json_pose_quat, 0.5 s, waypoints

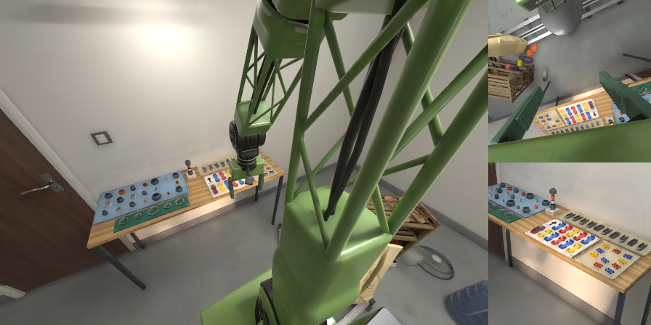R 395 -46 465, 0 0 -100, 12 99 0, 104. Base. Camera 17 156 930, 71 -36 -61, -45 -89 0
{"arm": {"position": [0.395, -0.046, 0.465], "rotation": [0.002, -0.061, -0.998, 0.000], "gripper": 0.104}, "base": [0.000, 0.000, 0.000]}

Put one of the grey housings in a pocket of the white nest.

{"arm": {"position": [0.560, -0.111, 0.369], "rotation": [0.001, -0.037, -0.999, 0.001]}}
